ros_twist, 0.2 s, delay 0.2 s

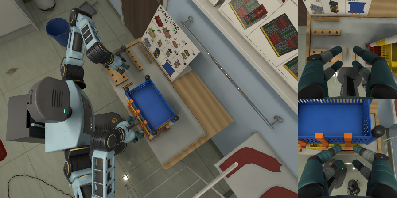R 362 -124 327, 52 21 -83, 39 -92 0, 24, tips 19 -20 131, 19 20 131, -19 19 131, -19 -19 131. L 346 224 289, 42 17 -89, 38 -92 0, 22, tips 18 19 131, 19 -19 131, -19 -19 131, -19 19 131. Base. Camera 365 -226 1066, 10 29 -95, 98 -19 4

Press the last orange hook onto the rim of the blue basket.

right_twist: {linear: {x: -0.063, y: -0.020, z: 0.061}, angular: {x: 0.00, y: 0.00, z: 0.00}}
right_gripper: {position: 0.049}
right_thumb: {thumb_x: 0.000, thumb_y: 0.000, thumb_z: 0.000}
right_index: {index_x: 0.000, index_y: 0.000, index_z: 0.000}
right_middle: {middle_x: 0.000, middle_y: 0.000, middle_z: 0.000}
right_ring: {ring_x: 0.000, ring_y: 0.000, ring_z: 0.000}
left_twist: {linear: {x: 0.000, y: 0.000, z: 0.000}, angular: {x: 0.00, y: 0.00, z: 0.00}}
left_gripper: {position: 0.022}
left_thumb: {thumb_x: 0.000, thumb_y: 0.000, thumb_z: 0.000}
left_index: {index_x: 0.000, index_y: 0.000, index_z: 0.000}
left_middle: {middle_x: 0.000, middle_y: 0.000, middle_z: 0.000}
left_ring: {ring_x: 0.000, ring_y: 0.000, ring_z: 0.000}
cmd_vel: {linear: {x: 0.000, y: 0.000}, angular: {z: 0.00}}
